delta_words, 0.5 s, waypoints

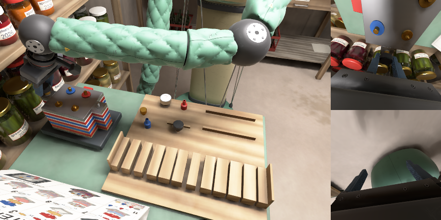R -107 1243 957, 45 87 20, -10 -18 98, 110. L -372 446 500, -40 91 14, -32 1 -95, 33. Base. Camera 1441, 0 74 67, 100 1 0

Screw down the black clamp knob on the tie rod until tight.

R right 0 tipaway 0 L left 1 near 2 cw 49 close 4 B500500500
